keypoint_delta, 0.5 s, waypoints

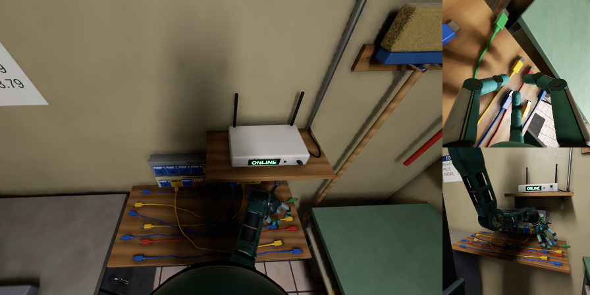R 255 793 345, 62 78 -13, 21 -32 -93, 31, tips 0 -24 152, 21 12 152, -21 12 152. Base. Camera 1733, 0 73 68, 100 0 0

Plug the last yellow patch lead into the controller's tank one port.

R540522502502499495499502503t500500500i500500500m500500500 B500500500
